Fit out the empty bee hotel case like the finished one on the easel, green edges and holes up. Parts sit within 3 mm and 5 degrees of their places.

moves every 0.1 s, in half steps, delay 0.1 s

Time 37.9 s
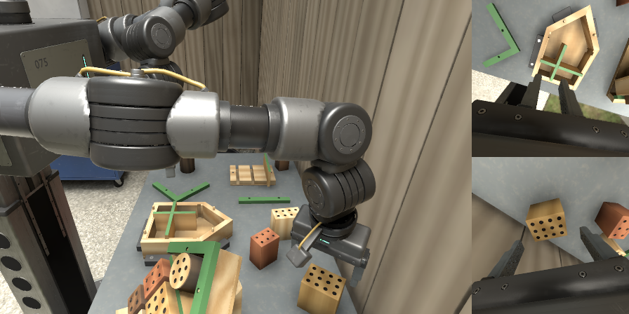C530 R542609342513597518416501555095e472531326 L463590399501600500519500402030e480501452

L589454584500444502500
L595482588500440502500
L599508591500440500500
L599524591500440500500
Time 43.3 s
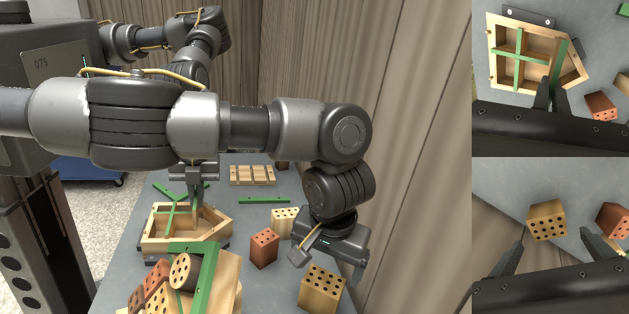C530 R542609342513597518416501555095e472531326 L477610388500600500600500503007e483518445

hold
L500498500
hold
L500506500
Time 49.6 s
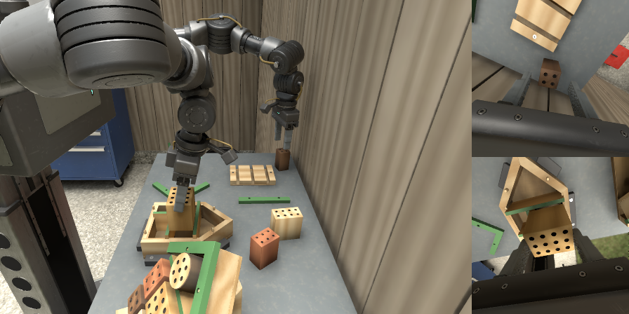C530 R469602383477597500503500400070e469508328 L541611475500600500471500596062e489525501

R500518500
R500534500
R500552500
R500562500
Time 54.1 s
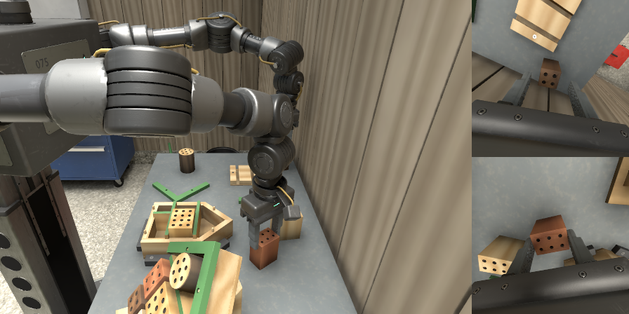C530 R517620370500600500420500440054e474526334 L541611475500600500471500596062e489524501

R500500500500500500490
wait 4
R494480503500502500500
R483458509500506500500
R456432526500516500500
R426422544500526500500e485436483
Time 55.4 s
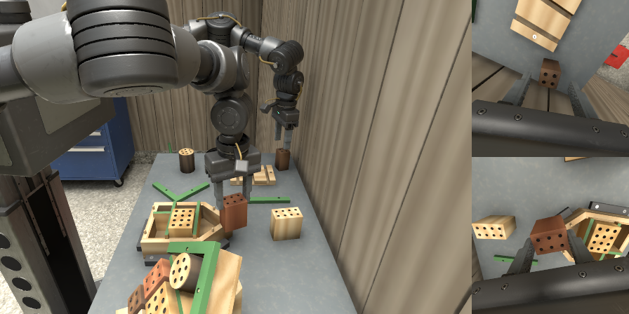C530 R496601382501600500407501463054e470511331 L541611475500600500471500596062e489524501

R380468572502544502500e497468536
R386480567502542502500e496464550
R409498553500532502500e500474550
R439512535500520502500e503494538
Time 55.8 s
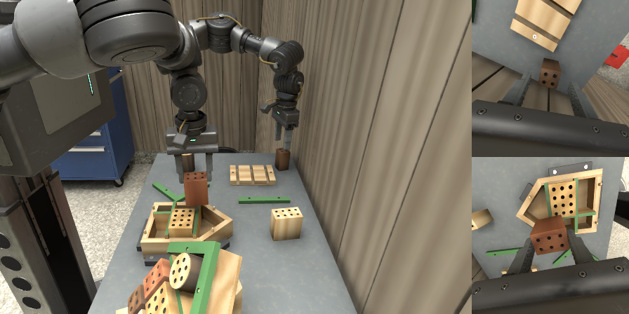C530 R474596395501600500400501490054e469503338 L541611475500600500471500596062e489524501

R468516517500510502500
hold
hold
hold
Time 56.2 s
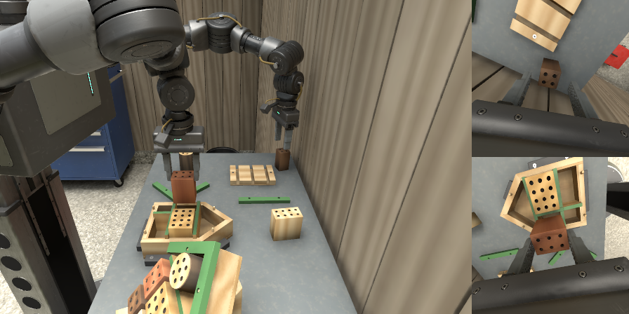C530 R469598399500600500400500497054e470503343 L541611475500600500471500596062e489524501

hold
hold
R500512500
R500524500
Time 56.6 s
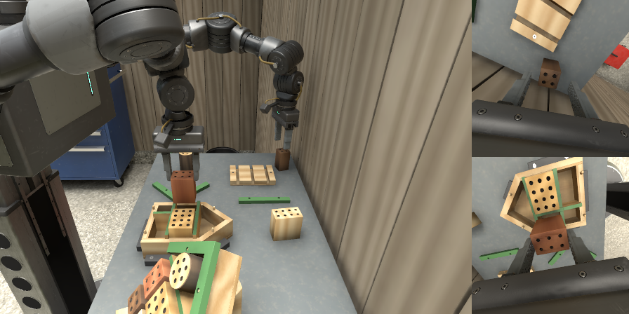C530 R468598399500600500400500497054e470503343 L541611476500600500471500596062e489524501

R500528500
R500520500
R500516500
R498518500
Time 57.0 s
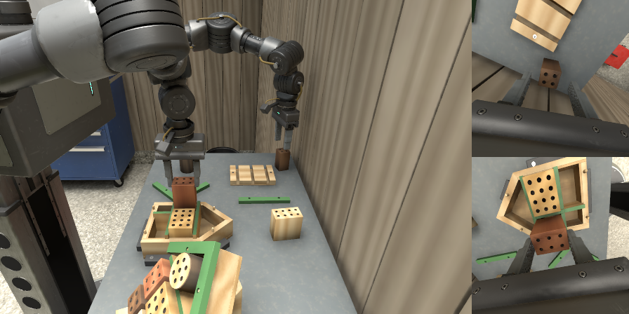C530 R469603399500600500400500497054e471506344 L541611475500600500471500596062e489524501

R498534500
R500550500
R500562500
R500560500
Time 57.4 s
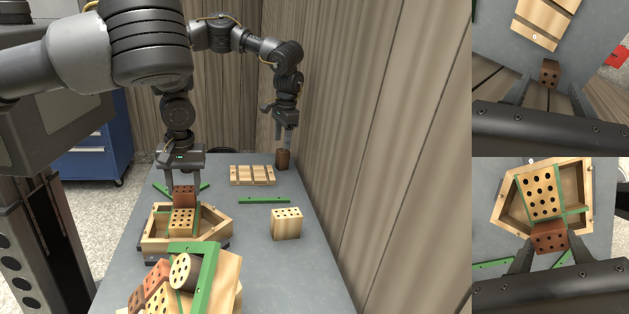C530 R468610399500600500400500497054e473512344 L541611475500600500471500596062e489524501

R500544500
R500524500
R500510500e502504502
Re500494504
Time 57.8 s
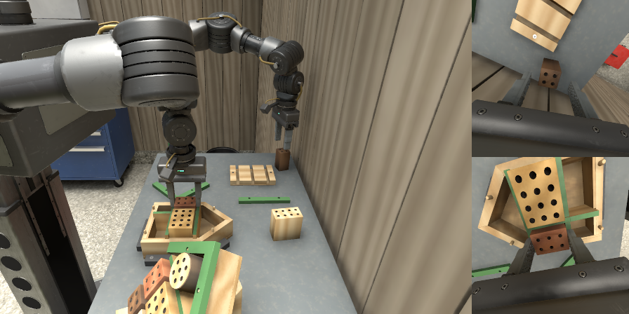C530 R469618399500600500400500497054e474519346 L541611475500600500471500596062e489524501

hold
hold
hold
R498502500500500500513 L500520500
L500540498
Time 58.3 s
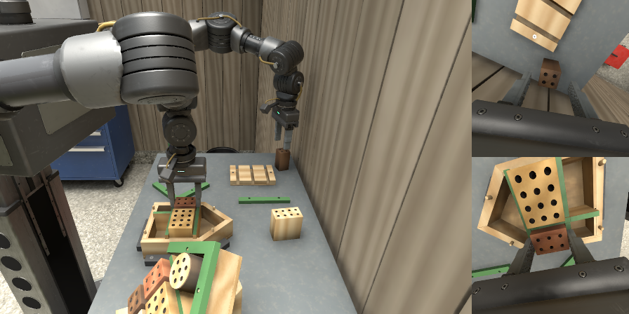C530 R469618399500600500400500496054e474518346 L541611475500600500471500596062e489524501

L500546500
L500536500
L500522500
R500496500 L500514500500498498460
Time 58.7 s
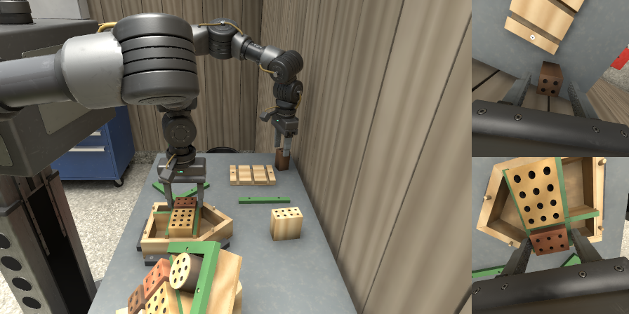C530 R468618399500600500400500496067e474519346 L541619475499600500471500596062e489530500

R500484500 L500506500500498498460
R500470500 L500502500500500500460
R500460500
R500462500 L500500500500500500460
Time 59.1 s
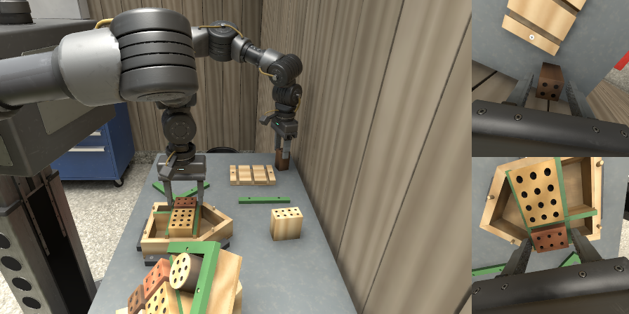C530 R468616399500600500400500496067e474517346 L542620475500600500470500595049e489530501

R500476500 L498500500500500500490
R498490500 L498500500500500500490
L500500500500500500490
hold
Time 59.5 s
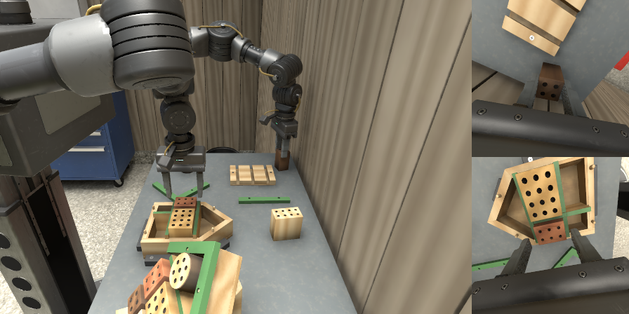C530 R468610399500600500400500497067e473513345 L541620475500600500470500595037e489530501

hold
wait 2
R517502493500498500528 L496480496500504500500
R537502487 L487458489500514500500
R568502476500498500500 L463438467500542500500
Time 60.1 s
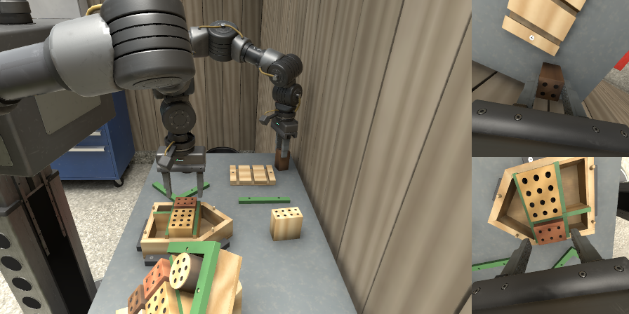C530 R469611398500600500400500496067e473513344 L541619475500600500471500596037e489530501

R591498466500496500500 L435434440500572500500e489434517
R610494459500494500500 L416442423500596500500e489436507
R616490458500494500500 L407456418500604502500e490444499
R618486458500494498500 L405470416500608502500e495458486
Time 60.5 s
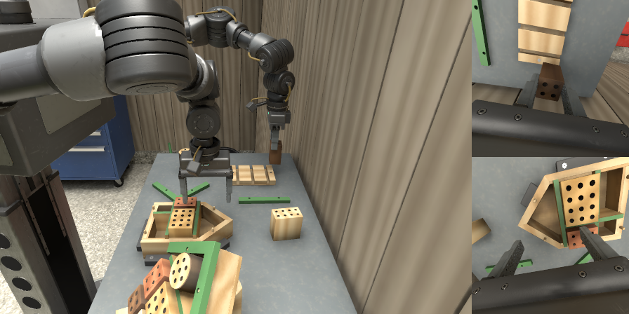C530 R486610393499600500400499493095e473513340 L531607466501600500513500599037e487519504

R620482460500494498500 L405478416500608502500e498464472
R620478458500492498500 L405482414500610502500e499466462
R618476460 L405484414500608502500e500468452
R616476460500494498500 L403484414500608500500e501468444
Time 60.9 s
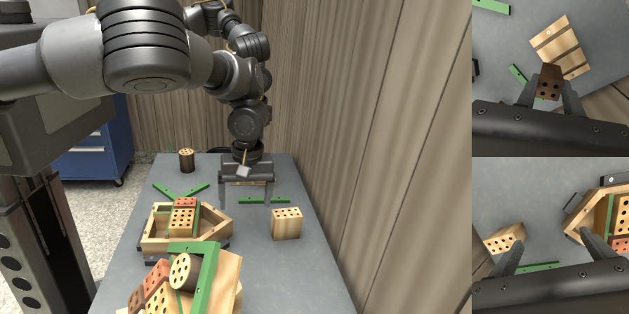C530 R509608384499600500401499489095e473513341 L513603449500600500575500566037e487511500

R607482463500494498500 L405484414500608500500e499470436
R581494473 L405486414500608502500e498472428
R552506484 L405486416500608502500e495474421
R523510492498498498500 L405486414500608502500e493474417
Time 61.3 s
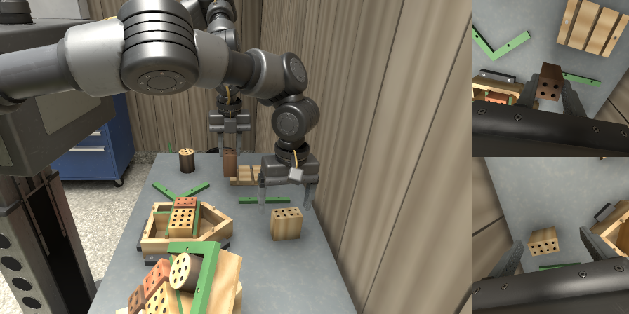C530 R529604377499600500401499485095e474516352 L494599432501600500600499498037e486505487

R508506497e503516510 L405486414500608500500e488474409
L405488414500606500500e482476404
L405488416500606500500e476478402
L409490418500606502500e470480401
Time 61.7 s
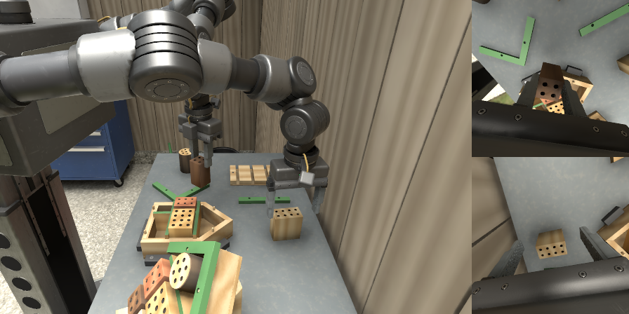C530 R533605376500600500401500484095e474519356 L473597413501600500566500425037e483499464

L414494423500598502500e468486405
L433506440498578500500e472494423
L453512460498552500500e482504446
L478510480500526502500
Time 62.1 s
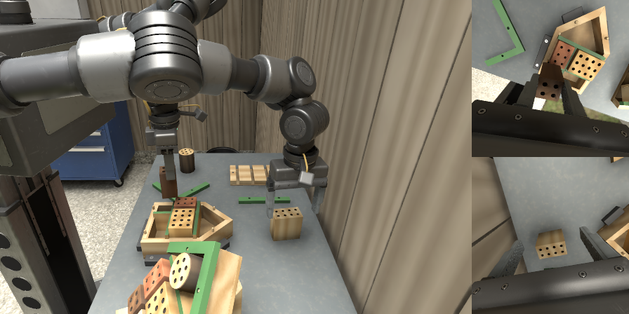C530 R533605376500600500401500484095e474519356 L459596401500600500515500401037e478497451

L493504493500510502500
hold
hold
hold
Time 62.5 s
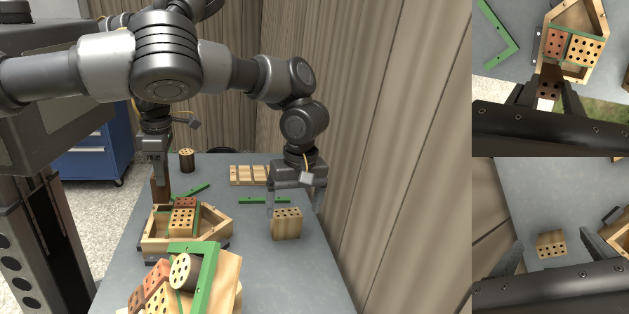C530 R533605376500600500401500484095e474519356 L456598398500600500503500400037e477498447

hold
L500500500
R498500500
hold
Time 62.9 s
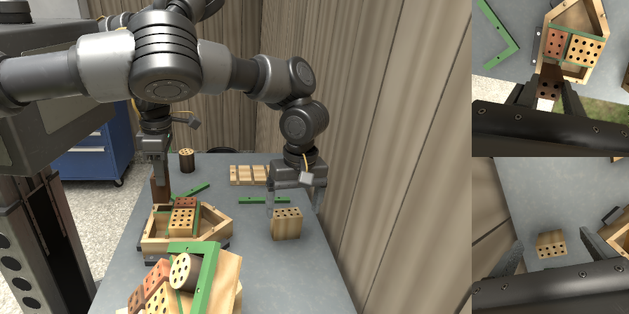C530 R532605376500600500401500484095e474519355 L456598398500600500503500400037e477498447

hold
hold
L502512500500500498500
L502526502
L502528502
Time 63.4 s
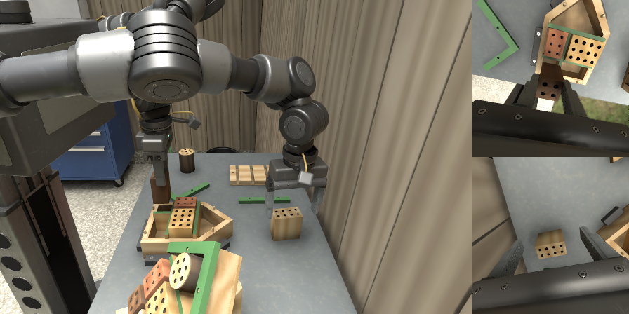C530 R532605376500600500401500484095e474519355 L457598398500600500503500400037e477498447

L500520500
L500516500
L498518500
L498534500
